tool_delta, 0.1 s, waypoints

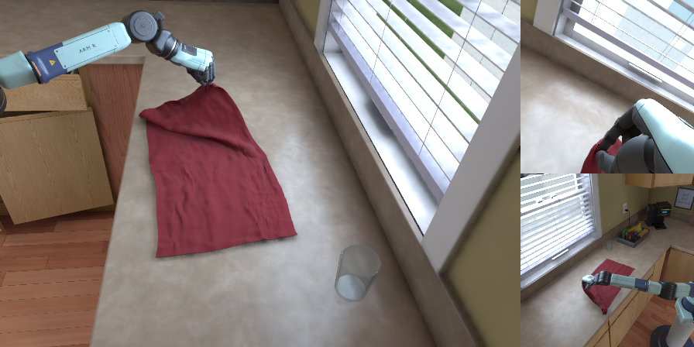R -114 567 1045, 22 95 20, 97 -24 4, 0, tips 16 39 123, 17 53 124, 7 45 63, -10 43 56, -22 42 51. Camera 1614, 4 65 76, 100 -7 0

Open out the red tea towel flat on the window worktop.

R533520572491509468500t501511496i502490496m500500500r500500500l500500500
